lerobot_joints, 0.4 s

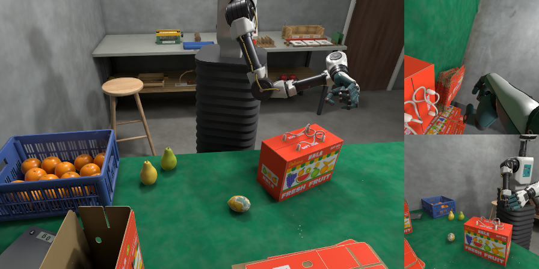R joints 20 16 93 -55 -94 -5, 403 -503 329, -52 -74 -42, 81 -59 4, 13, tips 17 27 107, 17 67 108, 6 43 74, -10 40 66, -21 39 60. Torso joints 435. Base. Camera 128 -1456 781, -18 82 -55, 98 21 0
{"j1.pos": 19.9, "j2.pos": 16.4, "j3.pos": 92.9, "j4.pos": -55.2, "j5.pos": -93.8, "j6.pos": -4.9, "grip.pos": 14, "thumb_x.pos": 17.0, "thumb_y.pos": 26.7, "thumb_z.pos": 106.7, "index_x.pos": 17.3, "index_y.pos": 66.9, "index_z.pos": 107.6, "middle_x.pos": 6.2, "middle_y.pos": 43.2, "middle_z.pos": 74.4, "ring_x.pos": -9.7, "ring_y.pos": 39.9, "ring_z.pos": 66.1, "little_x.pos": -21.0, "little_y.pos": 39.3, "little_z.pos": 59.8, "t1.pos": 434.8, "forward.pos": 0.0, "left.pos": 0.0, "turn_left.pos": 0.0}

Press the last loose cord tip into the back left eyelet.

{"done": true}
